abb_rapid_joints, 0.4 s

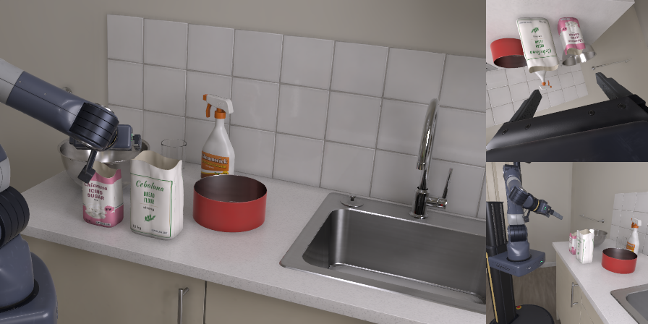R joints 38 -8 117 59 96 65, 307 47 290, 31 83 -46, -94 35 -1, 110. Torso joints 527. Camera -10 -1306 762, 40 85 -34, 91 -41 6
MoveAbsJ [38.1,-8.3,116.9,58.6,96.4,64.9], vmax, fine, tool0;
g_MoveTo 110.0;
Set_torso [526.6];

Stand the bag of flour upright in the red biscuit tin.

MoveAbsJ [35.4,-8.5,116.2,57.6,94.4,64.8], vmax, fine, tool0;
